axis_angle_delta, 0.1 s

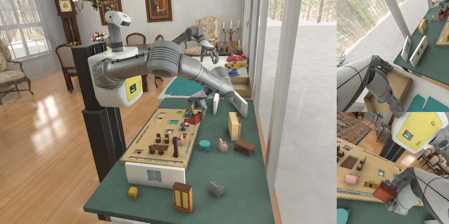R 486 -116 107, 0 -1 -100, -92 39 0, 35, tips 14 24 134, 26 75 135, 7 76 135, -11 47 60. L 474 541 235, 0 0 -100, -87 50 0, 104, tips 9 10 133, 25 -112 135, 7 -113 135, -11 -113 131. Base. Camera 645 -1125 596, -26 87 -41, 96 25 -8

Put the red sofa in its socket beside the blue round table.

right position: -4.0 5.2 -0.3; rotation: 0.04 0.04 1.00 12.5; gripper: 2.0; thumb: 0.2 2.8 -0.8; index: -0.2 -1.4 -0.3; middle: -0.1 -1.4 -0.5; ring: 0.0 0.0 0.0
left position: 0.0 0.0 0.0; rotation: -0.76 -0.65 0.07 0.1; thumb: 0.0 0.0 0.0
base: 0.0 0.0 0.0
